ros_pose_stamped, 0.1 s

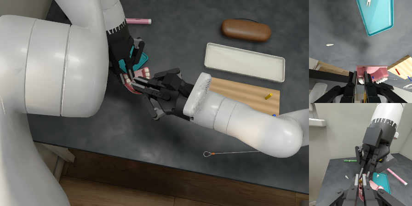R 516 164 175, 45 81 -37, 89 -46 9, 6. L 562 208 140, -39 -24 -89, 44 -90 5, 15. Camera 260 195 794, 32 -8 -94, -1 -100 9
right_pose: {position: {x: 0.5163, y: 0.1644, z: 0.1749}, orientation: {x: -0.693, y: -0.452, z: -0.498, w: 0.260}}
right_gripper: {position: 0.0064}
left_pose: {position: {x: 0.5619, y: 0.2079, z: 0.1397}, orientation: {x: 0.948, y: 0.214, z: -0.224, w: 0.078}}
left_gripper: {position: 0.0149}

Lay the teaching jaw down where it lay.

right_pose: {position: {x: 0.5112, y: 0.1558, z: 0.1759}, orientation: {x: -0.693, y: -0.452, z: -0.497, w: 0.260}}
right_gripper: {position: 0.0000}
left_pose: {position: {x: 0.5619, y: 0.2079, z: 0.1399}, orientation: {x: 0.948, y: 0.214, z: -0.224, w: 0.078}}
left_gripper: {position: 0.0000}
